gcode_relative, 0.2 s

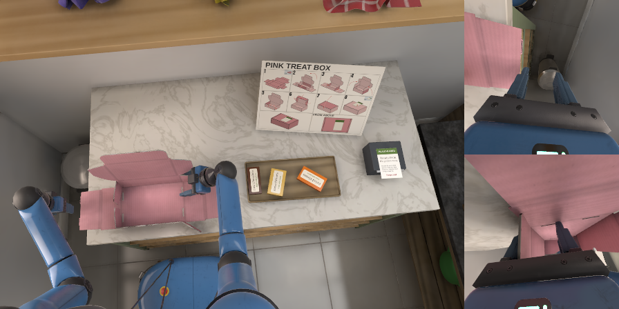R 480 -38 21, -1 72 -70, -100 -2 0, 55. L 409 399 43, 0 1 -100, -4 100 1, 50. Base. Camera 178 -208 1292, 31 -1 -95, -5 -100 0

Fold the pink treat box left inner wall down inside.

T1 G91 G1 X-1.9 Y-0.2 Z0.1 A0.0 B0.0 C0.0 S55.1
